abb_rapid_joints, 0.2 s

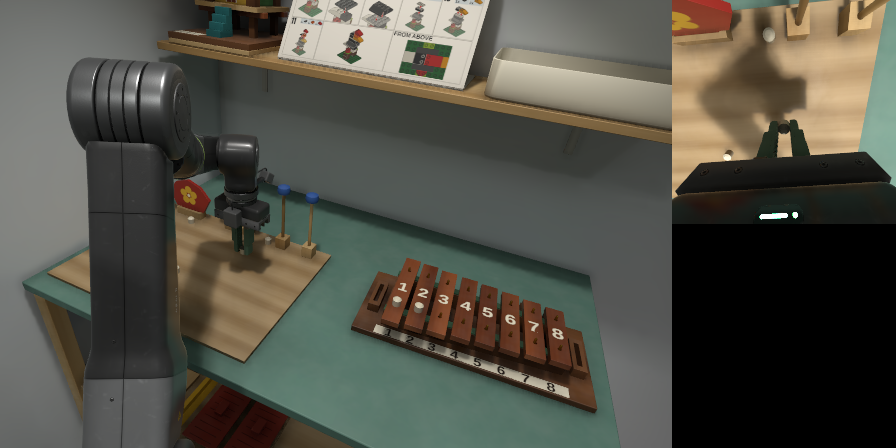R joints -28 34 76 1 69 28, 551 197 72, 0 1 -100, 0 -100 -1, 16. Torso joints 264. Base. Camera -81 -255 606, 80 30 -51, 40 -91 9
MoveAbsJ [-28.1,34.2,76.0,0.6,69.3,27.7], vmax, fine, tool0;
g_MoveTo 15.8;
Set_torso [264.0];
Set_base [0.0,0.0,0.0];

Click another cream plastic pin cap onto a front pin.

MoveAbsJ [-22.9,31.8,78.5,0.6,69.3,22.2], vmax, fine, tool0;
g_MoveTo 0.0;
